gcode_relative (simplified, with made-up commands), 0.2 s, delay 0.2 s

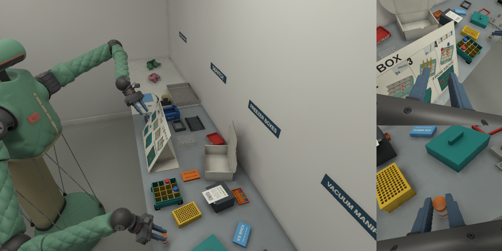R 913 -475 70, 77 7 -63, 10 -100 0, 23. L 709 137 318, 63 -43 -64, -57 -82 0, 33. Base. Camera 1062 -986 1042, -6 81 -59, 100 7 0

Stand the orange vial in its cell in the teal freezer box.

T1 G91 G1 X-3.3 Y19.2 Z39.4 A0.0 B0.1 C1.7 S12.6
